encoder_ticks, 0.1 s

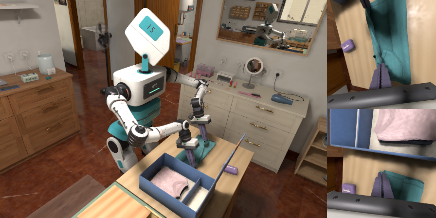R joints 77 26 -96 103 -129 77 -6, 510 -75 39, 40 0 -91, -91 1 -40, 3. L joints 67 44 -82 120 49 -84 -16, 474 156 72, 41 -1 -91, -91 1 -41, 2. Torso joints 352. Base. Camera 839 -940 924, -47 73 -50, 82 58 6
2919,2345,952,3220,584,2929,1979,3,2815,2550,1116,3412,2605,1090,1870,2,352,0,0,2048

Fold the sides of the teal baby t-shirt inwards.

2912,2354,941,3252,539,2930,2013,0,2792,2564,1100,3446,2548,1099,1901,1,352,0,0,2048
